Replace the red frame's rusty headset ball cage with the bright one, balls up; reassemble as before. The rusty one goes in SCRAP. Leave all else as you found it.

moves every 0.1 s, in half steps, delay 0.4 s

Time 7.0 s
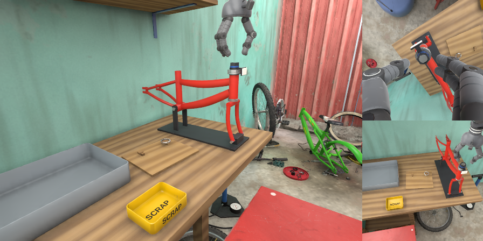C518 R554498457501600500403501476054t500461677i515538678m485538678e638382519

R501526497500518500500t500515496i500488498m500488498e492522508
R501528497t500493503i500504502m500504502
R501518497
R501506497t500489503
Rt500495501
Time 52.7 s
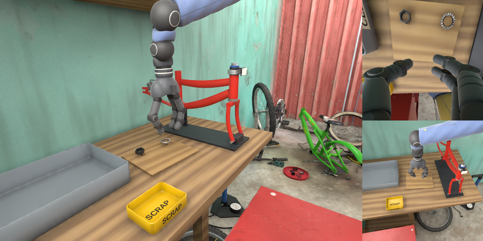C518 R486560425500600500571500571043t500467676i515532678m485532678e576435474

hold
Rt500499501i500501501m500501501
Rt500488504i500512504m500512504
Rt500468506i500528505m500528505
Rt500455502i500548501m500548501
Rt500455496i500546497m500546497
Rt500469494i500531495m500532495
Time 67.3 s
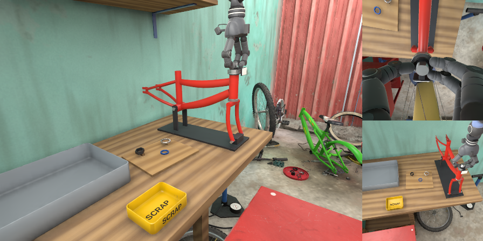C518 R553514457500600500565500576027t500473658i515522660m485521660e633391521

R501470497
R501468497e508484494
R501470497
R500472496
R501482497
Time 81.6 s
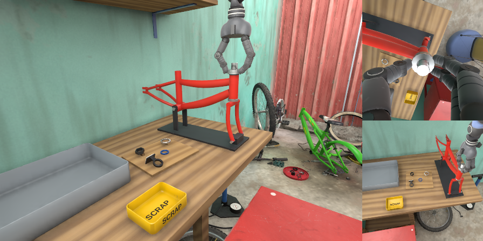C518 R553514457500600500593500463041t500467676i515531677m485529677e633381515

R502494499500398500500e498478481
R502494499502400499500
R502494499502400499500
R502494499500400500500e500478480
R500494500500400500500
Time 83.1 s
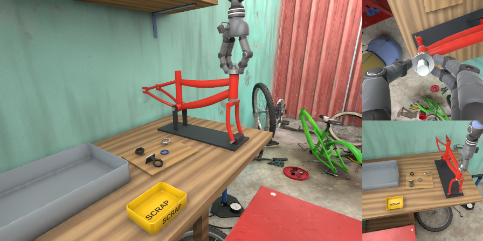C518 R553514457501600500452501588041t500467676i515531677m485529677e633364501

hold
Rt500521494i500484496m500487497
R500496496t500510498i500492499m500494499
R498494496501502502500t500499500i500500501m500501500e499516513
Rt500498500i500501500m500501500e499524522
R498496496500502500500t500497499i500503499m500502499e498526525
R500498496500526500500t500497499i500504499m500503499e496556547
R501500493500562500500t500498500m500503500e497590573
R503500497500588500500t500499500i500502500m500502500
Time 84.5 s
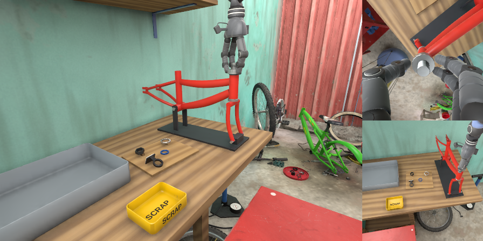C518 R553514457500600499490501600051t500462676i515536678m485535677e633379514

R502498499500602500500m500501501
R501498497501602502500e497524514
R501498497501600502500t500499501
R500496496500596500500e498518510
R500498496500596500500
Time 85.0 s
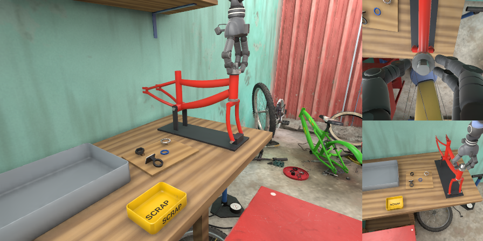C518 R553514457500600500573500569052t500462676i515536678m485536677e633385518

R501496497500592500500
R501498497500590500500e500510504
R502498499500590500500e499498498
R501496497503594501500
R500496496501596502500e500518509
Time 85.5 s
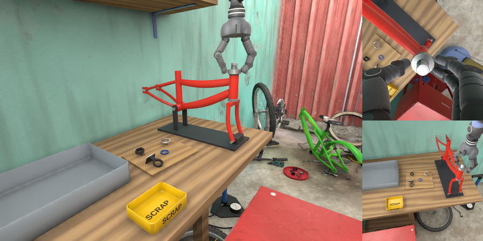C518 R553514457500600500599500484053t500461677i515537678m485537678e633391521

R503498497500598500500
R504498498500598500500e498522512
R501498497500596500500
R500498496500594500500e497518508
R500498496500596500500
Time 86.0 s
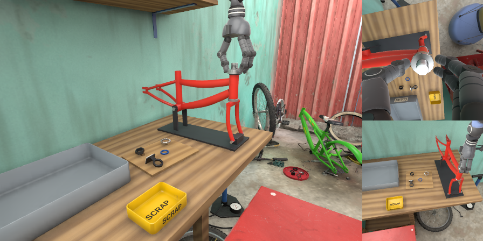C518 R553514457500600500553500415053t500461677i515537678m485537678e632393522

R501496497501598502500e500520509
R501496497501596502500
R503496497500596500500e499516507
R503498497500596500500
R501498497500596500500t500506500i500496501m500495500e499518507
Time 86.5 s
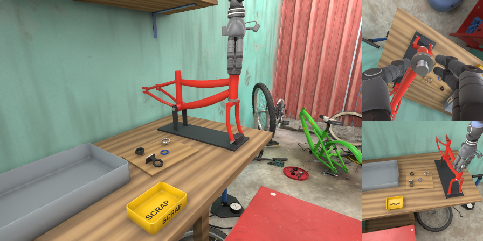C518 R553514457500600500467500406054t500461677i515537678m485537678e632397524

R501498497500596500500
R501498497501596502500t500506500i500496501m500495500e501518508
R501498497501568502500t500500499i500495500m500495500e502506504
R500496496500528500500t500507498i500496499m500496499e501490497
Rt500515495i500490497m500491497e501482493
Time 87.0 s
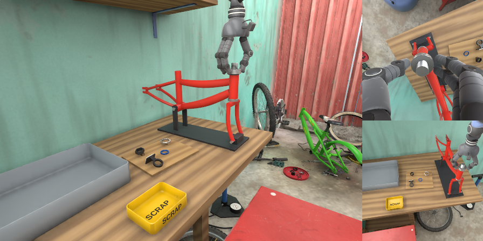C518 R553514457500600500406500466052t500462677i515536678m485536678e631401526

R500496496500498500500t500524492i500485495m500486495e504482494
R501496497500470500500t500523493m500486496e505484496
R501496497500432500500t500523493i500486496m500485496
R500494496500408500500e504484494
R500494496500400500500
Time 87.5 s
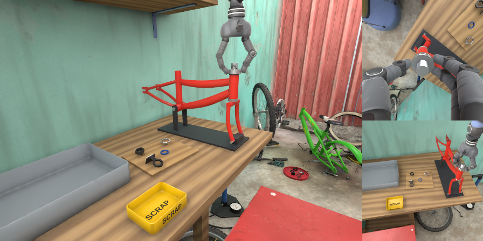C518 R553514458500600500401500513043t500465676i515531678m485531678e631400525

R500494496500402500500
R500494496500400500500e502486495
R500496496500402500500
R500496496500404500500e500484491
R500494496500406500500
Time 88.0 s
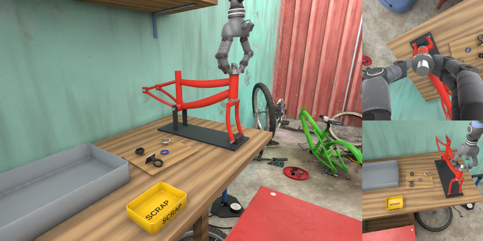C518 R553514458500600500410500457041t500467676i515530678m485530677e632395523

R500496496500408500500e500502500
R499496494500408500500
R502494495500404500500
R502496495500402500500
R501496493502400499500e497484488
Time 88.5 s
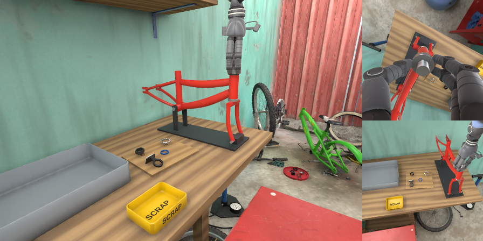C518 R553514458500600500477500403041t500467676i515530678m485530677e633391521

R501494493502400499500
R502496495500398500500e502480488
R502496495500398500500
R502494495500396500500
R502496495499398498500e502484490
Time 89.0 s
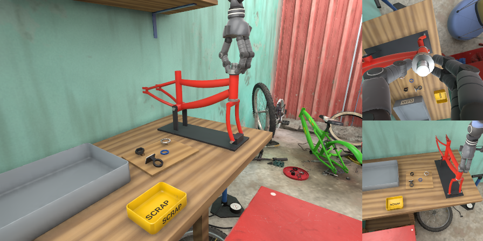C518 R553514458500600500559500419041t500467676i515530678m485530677e633389520

R502496495499398498500
R504494494500398500500e502482488
R503494497500398500500
R503494497500398500500e501480487
R503494497500398500500
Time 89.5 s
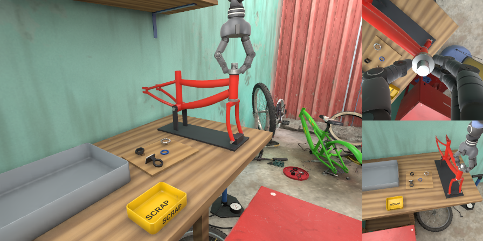C518 R553514458500600500600500499041t500467676i515530678m485530678e633384517

R503494497500400500500
R503494497500400500500e502480484
R503494497500400500500
R503492497500400500500
R501492497500398500500e499478483
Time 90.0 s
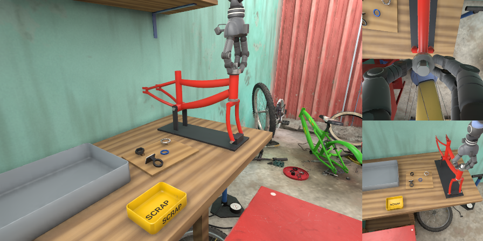C518 R553514457500600500560500580041t500467676i515531678m485531678e633378513

R501492497500414500500e498478481
R501492497502454499500
R501492497500486500500
R501494497500498500500i500484496m500483495
hold
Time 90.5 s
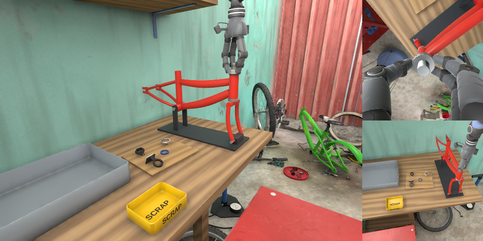C518 R553514457500600500482500598041t500467676i515531678m485531678e633372508

Rt500513497i500491498m500490498
Rt500502500i500498500m500498500e502516514
R501494497500502500500t500499500i500501500m500501500e501526522
R501496497t500498500i500502500m500502500e499528522
R501498497500516500500t500497499i500503499m500503499e498524520
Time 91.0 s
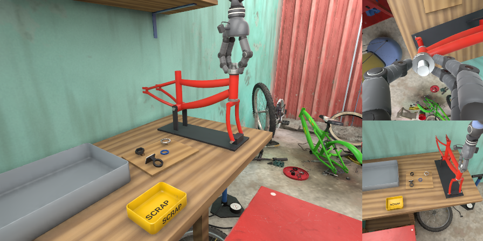C518 R553514457500600500453500588041t500467676i515531678m485531678e633370506

R501500497500552500500t500497499i500504499m500503499
R501500497500584500500m500503500
R501498497501596502500t500499500i500502500
R503498497501600502500m500502500e498524516
R502498495500600500500
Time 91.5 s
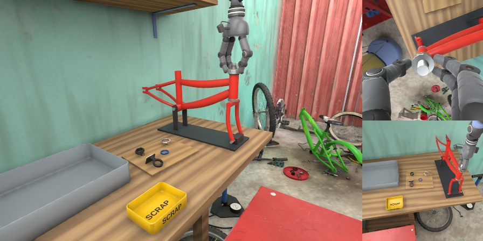C518 R553514457500600500457500590047t500464677i515533678m485533678e633374510

R500496496500600500500m500501500
R501498497500602500500e497524514
R502498499500600500500
R501496497501600502500
R500496496503598501500e497522512
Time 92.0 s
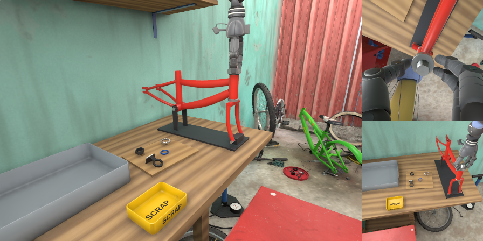C518 R553514457500600500540500592052t500462676i515536678m485536678e633381515

R503498497500600500500
R500498496500600500500e496522511
R501498497500598500500
R500496496500598500500e498520510
R503498497500594500500
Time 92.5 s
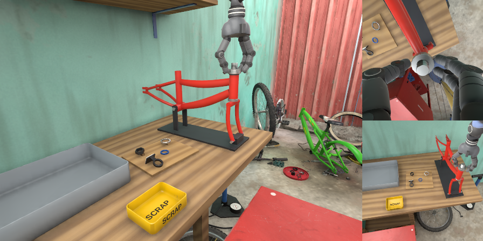C518 R553514457500600500597500523053t500462676i515536678m485537678e633386519

R501496497500590500500e499514507
R501496497500590500500e498502501
R501498497503592501500
R503498497503594501500e499514507
R501498497500596500500
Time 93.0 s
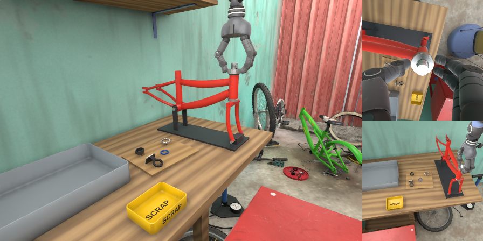C518 R553514457500600500578500438053t500462676i515536678m485537678e633391521

R501498497498596501500e500520511
R501498497500598500500
R503496497500596500500
R503496497500596500500e500520509
R501498497501596502500
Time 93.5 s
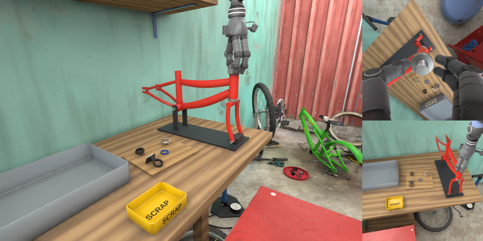C518 R553514457500600500513500401053t500462676i515536678m485537678e632393522

R501496497501596502500e499516507
R501498497500596500500t500504500i500496500m500495500
R501498497500596500500e499516507
R501500497500596500500t500500501i500496500m500495500
R500496496501572502500t500498500i500496500m500495500e502508506
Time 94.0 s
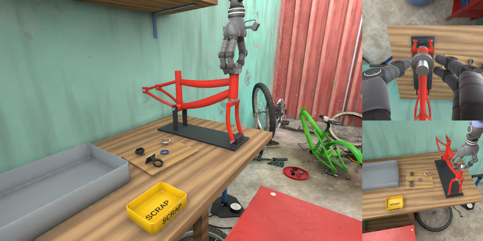C518 R553514457500600500425500434053t500462676i515536678m485537678e632398524

R501496497500532500500t500501500i500501500m500499500e502494499
Rt500510498i500495499m500495499e501484493
Rt500519495i500489497m500489496e503482492
R503498497500474500500t500523493i500485496m500484495
R501496497500436500500e502486495
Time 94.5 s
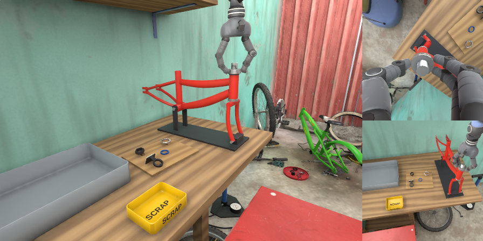C518 R553514458500600500401500510047t500463677i515532678m485532678e632401526

R500496496500410500500i500484496m500483496
R500496496500402500500t500521494e501484493
R500496496500402500500
R500496496500404500500e501486493
R500496496500408500500
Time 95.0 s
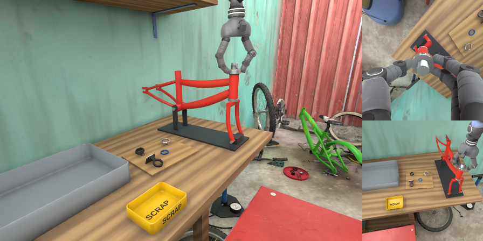C518 R553514458500600500400500492042t500466676i515531677m485530677e632396523

R501496497500410500500e500502500
R500496496500408500500
R500496496500406500500
R500496496502404499500e499488494
R500496496502404499500
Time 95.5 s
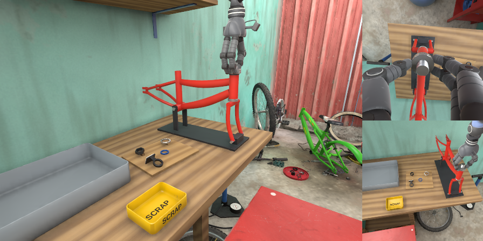C518 R553514458500600500443500418042t500466676i515530677m485529678e633391521

R500496496500402500500e502484490
R500496496500400500500
R502496495500400500500e502484490
R500496496500400500500
R500496496500400500500e500482489
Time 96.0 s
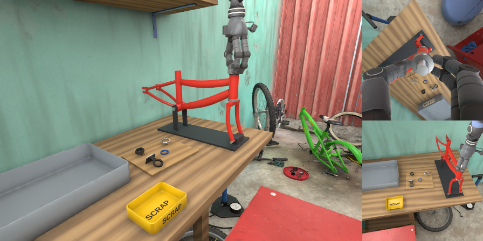C518 R553514457500600500525500403042t500466676i515530677m485529678e633389520

R502496495500400500500
R502496495500398500500e499482487
R503496497500400500500
R503496497500400500500e501482487
R502496495500400500500
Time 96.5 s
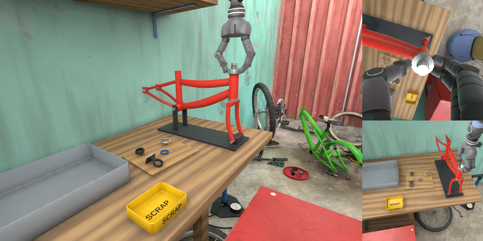C518 R553514457500600500592500462041t500466676i515530677m485529678e633384517

R502496495500400500500
R503496497500398500500e500482485
R503496497500400500500
R503494497502398499500
R501494497500400500500e498480481
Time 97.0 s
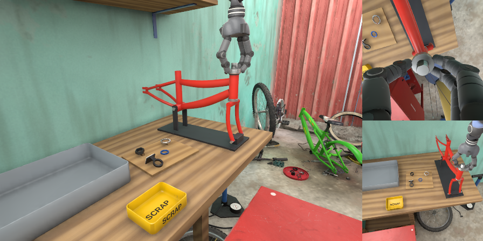C518 R553514457500600500586500551041t500466676i515530678m485530678e633378513

R501494497500400500500
R501494497500400500500
R501494497500412500500e499484483
R501494497500450500500
hold
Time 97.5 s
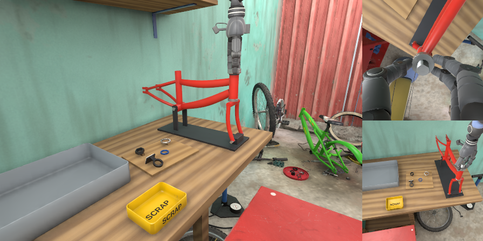C518 R553514457500600500511500599041t500467676i515531678m485530678e633372508

R501494497500498500500
hold
hold
Rt500514496i500490497m500489497e498512510
R500496496t500503499i500497499m500497499e496520517
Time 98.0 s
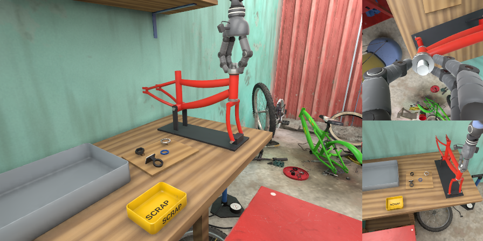C518 R553513457500600500453500588041t500466676i515531678m485530678e634368504

R500496496500502500500t500499500i500501500m500501500e498526520
R500496496500508500500t500498500i500502500m500502500e499534527
R502498495500540500500t500497500i500503500m500503500e496558545
R503498497500574500500t500497500i500504500m500503500
R502502499500592500500m500502500
R501500497500598500500t500499500m500503500
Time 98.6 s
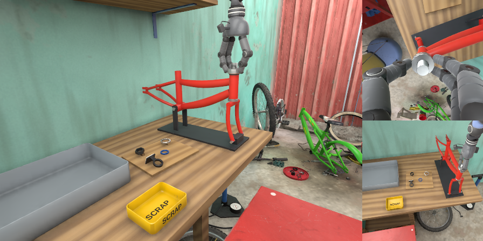C518 R553513457500600500453500589044t500465676i515532678m485531678e634370507

R502498495502600499500i500501500e496526515
R502496495503600501500
R501498497501600502500e499522513
R501498497501600502500
R502498499500602500500
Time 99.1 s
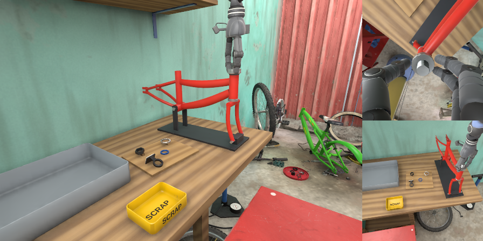C518 R553514457500600499516501599052t500462676i515536678m485535678e633381515

R501498497500600500500e497524514
R501496497500598500500
R500496496500596500500
R502498495501596502500e498522512
R501498497501596502500
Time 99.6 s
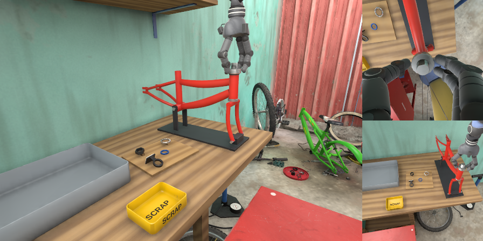C518 R553514457500600500588500547053t500462676i515536678m485537678e633387519

R501496497500594500500e499506503
R501498497500594500500e500500500
R501496497500590500500
R501496497500590500500e500518509
R502498499500594500500
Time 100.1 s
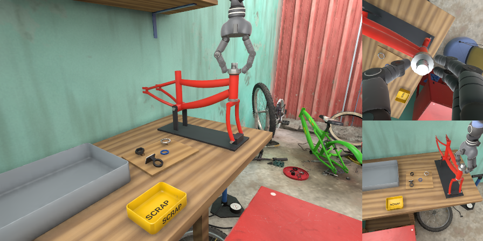C518 R553513457499600500592500461053t500462676i515536678m485537678e633391521

R501498497501596502500e497520508
R500498496501596502500
R502496495500596500500e497518508
R503498497500596500500
R501498497500596500500
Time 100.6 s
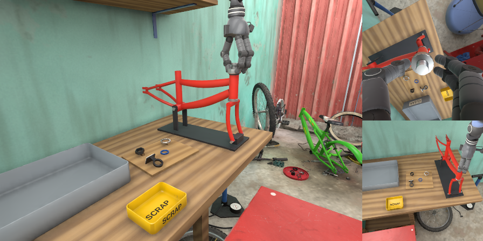C518 R553513458500600500530500405053t500462676i515536678m485537678e633393522

R501498497500596500500e499518507
R501496497500596500500
R503496497500596500500t500501500i500499500m500498500
R501498497500596500500t500505500i500495500m500494500e500518509
R501498497501596502500
